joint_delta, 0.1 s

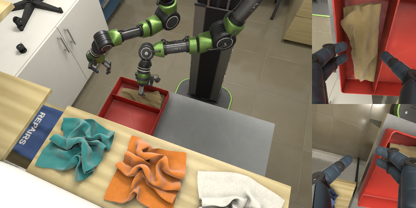R joints 38 -7 108 -20 -67 -148, 370 -505 163, 0 1 -100, -38 93 1, 40, tips 0 -29 145, 12 28 146, -12 28 146. L joints -63 20 69 -37 -72 -111, 380 -239 129, 0 1 -100, 100 0 0, 57, tips 0 38 145, 12 -37 146, -12 -36 146. Torso joints 796. Base. Camera 947 138 1183, -42 -24 -88, -38 92 -8

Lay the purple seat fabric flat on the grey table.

R495498504496498504501t500500500i500500500m500500500 L502495507502500498501t500500500i500500500m500500500 B507543501
